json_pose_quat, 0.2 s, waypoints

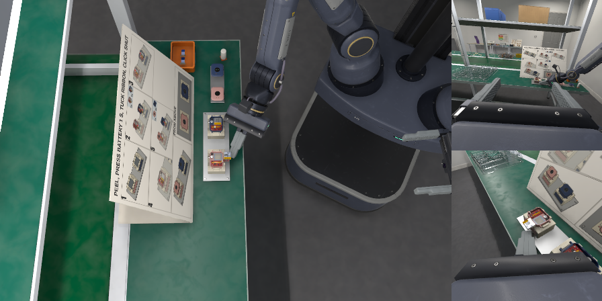R 471 -342 24, 82 1 -57, 1 -100 0, 0. L 379 44 238, 52 -85 -7, -85 -52 -2, 110. Base. Camera 827 -190 1134, -30 -15 -94, -46 89 1
{"right": {"position": [0.471, -0.342, 0.024], "rotation": [0.002, -0.887, -0.005, -0.461], "gripper": 0.000}, "left": {"position": [0.379, 0.044, 0.238], "rotation": [0.327, 0.636, -0.362, 0.598], "gripper": 0.110}, "base": [0.000, 0.000, 0.000]}

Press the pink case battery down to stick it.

{"right": {"position": [0.470, -0.338, 0.044], "rotation": [0.002, -0.888, -0.004, -0.461]}}
